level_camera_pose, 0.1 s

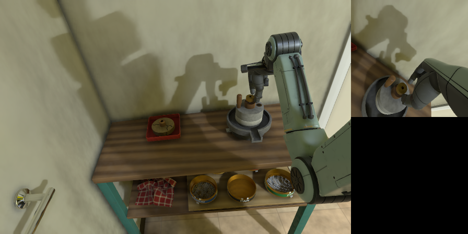R 238 480 690, 0 100 0, 1 0 100, 20, tips 20 28 148, 20 84 150, 8 51 87, -13 48 79. Base. Camera 647, -9 62 78, 99 14 0
R560620422500600500501500600020t500500500i500500500m500500500r500500500 B500500500

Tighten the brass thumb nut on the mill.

R559620426500600500501500600020m500500502
